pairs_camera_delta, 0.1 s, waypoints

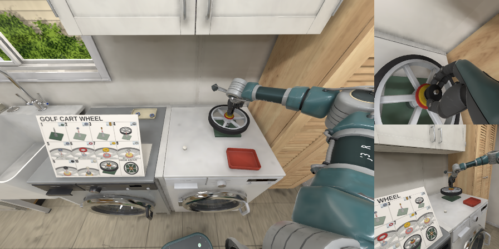R 250 -79 720, 2 69 72, 51 -63 59, 28, tips 15 25 124, 24 67 125, 6 68 125, -10 40 63, -21 39 57. Base. Camera 1452, 0 -71 -71

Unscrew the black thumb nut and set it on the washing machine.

position x=+1 y=-1 z=-2 rotation rx=+0.0 ry=-19.7 rz=-19.8 grip=-15 thumb thumb_x=+1 thumb_y=+13 thumb_z=-3 index index_x=-1 index_y=-6 index_z=-2 middle middle_x=+0 middle_y=-6 middle_z=-2 ring ring_x=+0 ring_y=+0 ring_z=-4 little little_x=+0 little_y=+1 little_z=-2 | base forward=+0 left=+0 turn_left=+0.0
